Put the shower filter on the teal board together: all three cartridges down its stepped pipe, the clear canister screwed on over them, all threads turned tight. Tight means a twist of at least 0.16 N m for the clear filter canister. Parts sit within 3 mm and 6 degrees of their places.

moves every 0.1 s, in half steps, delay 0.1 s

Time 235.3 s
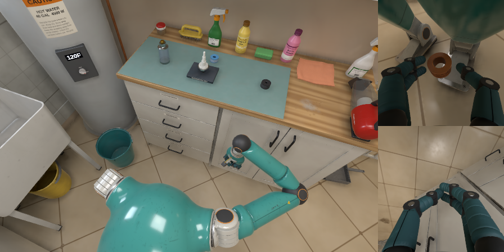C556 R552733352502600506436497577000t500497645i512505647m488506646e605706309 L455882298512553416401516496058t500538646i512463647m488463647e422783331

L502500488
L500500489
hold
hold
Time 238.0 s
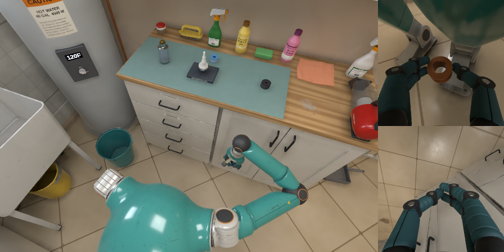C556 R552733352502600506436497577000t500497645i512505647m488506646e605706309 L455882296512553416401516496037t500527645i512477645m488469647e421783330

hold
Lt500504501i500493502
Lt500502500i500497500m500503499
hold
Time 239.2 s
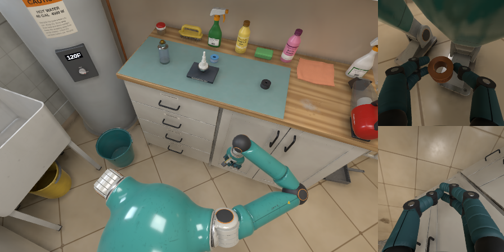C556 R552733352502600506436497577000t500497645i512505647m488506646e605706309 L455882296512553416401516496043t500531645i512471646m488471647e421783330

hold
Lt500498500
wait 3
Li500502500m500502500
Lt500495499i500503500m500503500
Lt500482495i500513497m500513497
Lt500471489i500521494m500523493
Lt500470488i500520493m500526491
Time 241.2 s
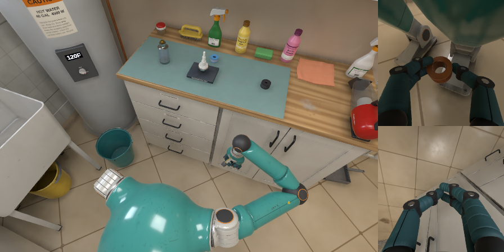C556 R552733352502600506436497577000t500497645i512505647m488506646e605706309 L455882296512553416401516496036t500527645i512478646m488470647e421783330

hold
Lt500486496i500508498m500517496
hold
Li500507497
Lt500487496
Lm500516496
Li500507498
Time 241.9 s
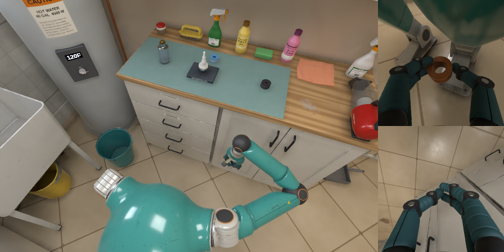C556 R552733352502600506436497577000t500497645i512505647m488506646e605706309 L455882296512553416401516496036t500527645i512478646m488470647e421783330

L501500502t500486496i500508498m500517496
L497498510t500485496
L491494521500498500500
L481494533500494500500t500486496
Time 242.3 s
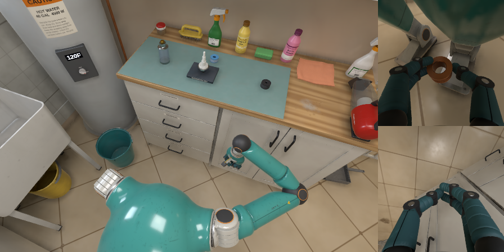C556 R552733352502600506436497577000t500497645i512505647m488506646e605706309 L454881299513553416401516495036t500527645i512478646m488470647e419783331

L472498539500492500500
L464498538500488500500
L454498536500486500500
L443498529500484500500
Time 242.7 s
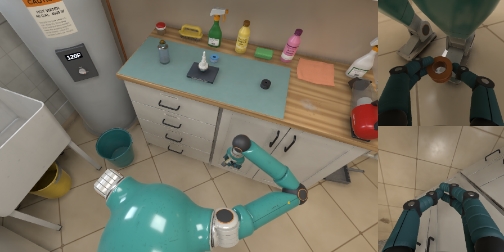C556 R552733352502600506436497577000t500497645i512505647m488506646e605706309 L447881306519553417402516488036t500527645i512478646m488470647e412782334

L437498525500482500500
L430500519500482500500t500487497i500507498m500516496
L430500513500482500500e456494487
L432500503500488500500
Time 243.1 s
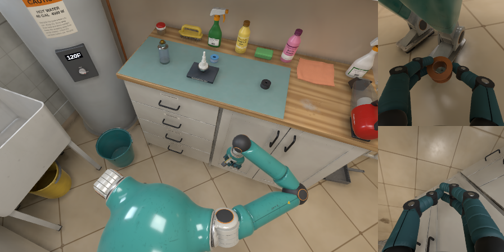C556 R552733352502600506436497577000t500497645i512505647m488506646e605706309 L431881311531553421405516473036t500528645i512478646m488471647e401781333

L431500495500494500500
L435500487502496499500
L439500481500496500500
L452500476500498500500t500488497i500506498m500515497
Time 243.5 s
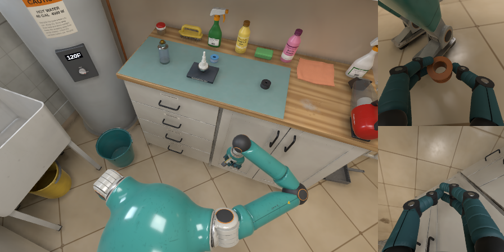C556 R552733352502600506436497577000t500497645i512505647m488506646e605706309 L418881308533553422406516471036t500528645i512478646m488471647e394779330

L462500474i500505498
L469500471m500514497
L475500469t500489497
L477500468
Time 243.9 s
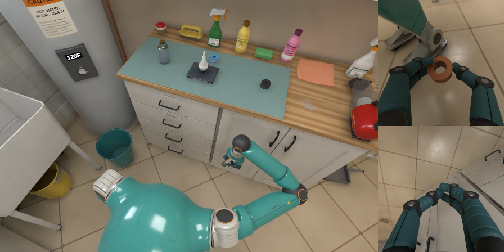C556 R552733352502600506436497577000t500497645i512505647m488506646e605706309 L412881302534553422406516470036t500528645i512478646m488471647e389778326

L477502470
L484504481
L490504487
hold
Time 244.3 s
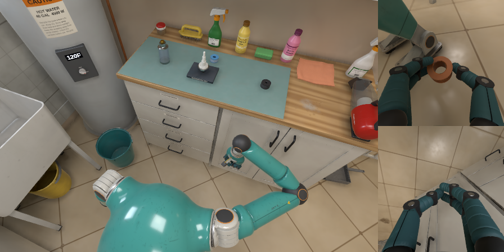C556 R552733352502600506436497577000t500497645i512505647m488506646e605706309 L408882298534553422406516470036t500528645i512478646m488471647e389778324

L499502498
hold
hold
hold
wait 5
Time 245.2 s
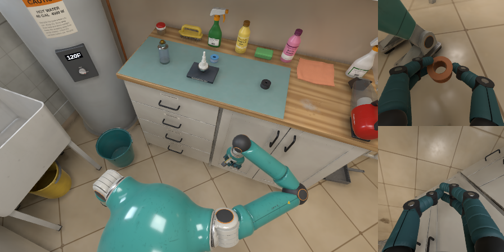C556 R552733352502600506436497577000t500497645i512505647m488506646e605706309 L408882297534553422406516471036t500528645i512478645m488471647e389778324

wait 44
Lm500515496
hold
hold
hold
hold
hold
hold
hold
hold
hold
hold
hold
hold
hold
Lt500491498i500504499m500512497
Lt500497499i500501499m500504499
Lt500501500i500499500m500499500
Lt500502500i500498500m500498500
Lt500503500i500496500m500497500
Lt500504500i500495500m500496500
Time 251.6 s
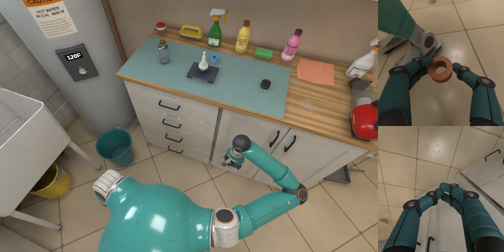C556 R552733352502600506436497577000t500497645i512505647m488506646e605706309 L408882297534553422406516471041t500531646i512476645m488468647e389778324

Lt500508500i500488501m500493500
Lt500506500i500489501m500496500
hold
hold
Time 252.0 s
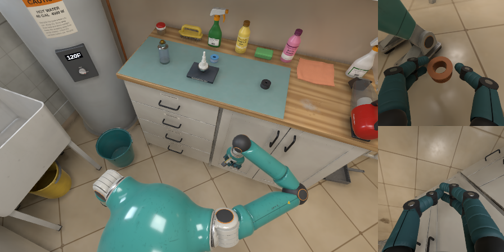C556 R552733352502600506436497577000t500497645i512505647m488506646e605706309 L408882297534553422406516471055t500537646i512466646m488463647e389778324

hold
Li500499500
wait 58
L501500502e496498510
Le494496517
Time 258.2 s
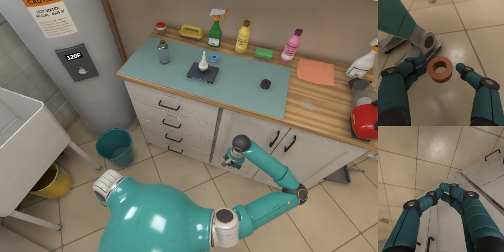C556 R552733352502600506436497577000t500497645i512505647m488506646e605706309 L408882297533553422406516471057t500538646i512464646m488463647e389778325

L499500503e493494520
Le495496519
Le497496519
L501500502e499496520
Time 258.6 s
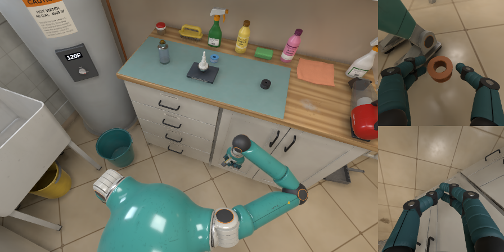C556 R552733352502600506436497577000t500497645i512505647m488506646e605706309 L408882297534553422406516471057t500538646i512464646m488463647e388777329

Le501496519
Le501496519
L501500502e501496519
Le503496518
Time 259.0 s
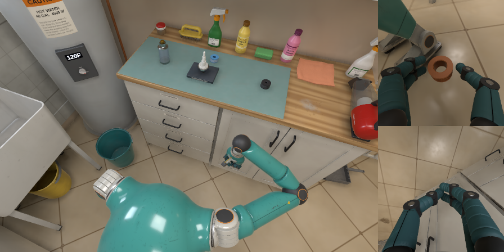C556 R552733352502600506436497577000t500497645i512505647m488506646e605706309 L408882297534553422406516471057t500538646i512464646m488463647e388777333

Le505496517
L500502500503500501500
L498502501509498505500e472482517
L500498500514496509500
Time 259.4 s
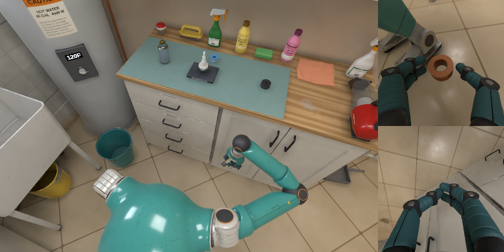C556 R552733352502600506436497577000t500497645i512505647m488506646e605706309 L408882297533555424406516470057t500538646i512464646m488463647e386775337

L500494500520492513500
L499494498524492516500
L499494498526490517500
L503496501529490519500
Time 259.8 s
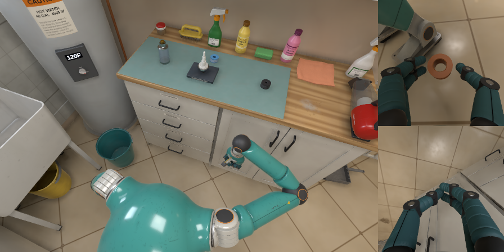C556 R552733352502600506436497577000t500497645i512505647m488506646e605706309 L408881297530571436406510467057t500538646i512464646m488463647e374767342

L502498499529492519500
L507498497526490516500
L517498489519490510500
L512498493513494506500
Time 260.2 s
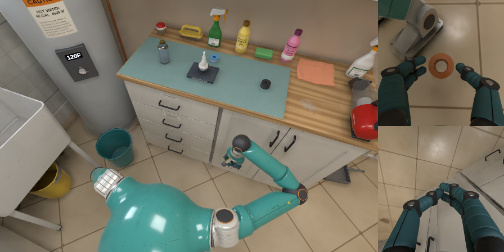C556 R552733352502600506436497577000t500497645i512505647m488506646e605706309 L410881296525585453408506461057t500538646i512464646m488463647e380764354

L498500505511496506500e579510552
L494500507512496508500
L497500503513496510500
L498502501518494512500
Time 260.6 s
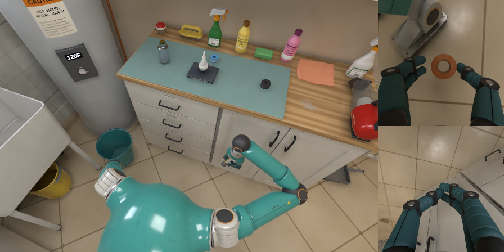C556 R552733352502600506436497577000t500497645i512505647m488506646e605706309 L409881297521590462409504459057t500538646i512464646m488463647e394766363

L502502499524492516500
L501502497527492519500e550520491
L500504496529492519500
L500504496527492519500
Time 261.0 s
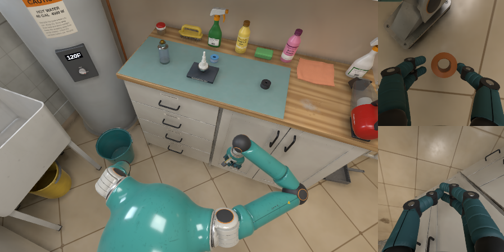C556 R552733352502600506436497577000t500497645i512505647m488506646e605706309 L409882298511598482412501453057t500538646i512464646m488463647e404770361

L500502496524492518500e509518473
L501502497519492514500
L499502496512494508500e488508481
L502500499508498503500
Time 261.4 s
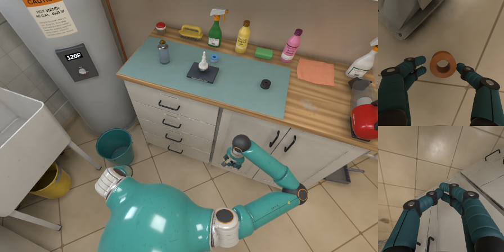C556 R552733352502600506436497577000t500497645i512505647m488506646e605706309 L409882297503600494414500450057t500538646i512464646m488463647e405773357

Le484500493
hold
hold
L500502500
